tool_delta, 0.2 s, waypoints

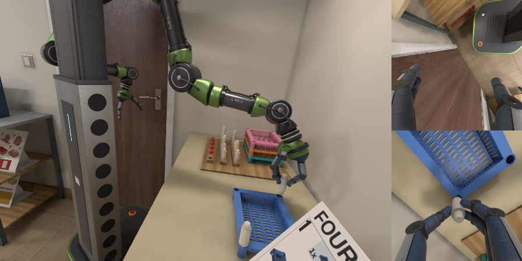R 333 329 538, 0 100 -1, -75 0 66, 12, tips 0 -15 144, 12 15 146, -12 13 146. L -383 272 1103, 21 96 20, -68 29 -67, 126, tips 0 75 145, 12 -74 147, -12 -74 147. Base. Camera 437, 2 31 95, 100 -8 0

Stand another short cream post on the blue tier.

R499501502499500500489t500518492i500485494m500486494 L500500500500500500500 B500500500
